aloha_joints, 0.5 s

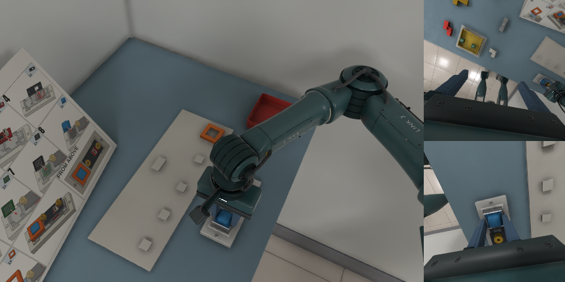R joints 75 62 -76 114 -96 93 -26, 413 -274 42, 0 0 -100, 97 -24 0, 34. L joints 135 11 -119 61 -44 97 -139, 507 89 329, 0 0 -100, 0 -100 0, 110. Torso joints 380. Base. Camera 393 62 739, 10 -59 -80, -98 -22 4
[2.348, 0.199, -2.084, 1.072, -0.769, 1.699, -2.420, 1.00, 1.303, 1.083, -1.331, 1.983, -1.680, 1.620, -0.446, 0.31, 0.380, 0.000, 0.000, 0.000]

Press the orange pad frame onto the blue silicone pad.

[2.348, 0.197, -2.084, 1.069, -0.769, 1.699, -2.420, 1.00, 1.349, 1.120, -1.289, 1.939, -1.627, 1.678, -0.527, 0.31, 0.380, 0.000, 0.000, 0.000]
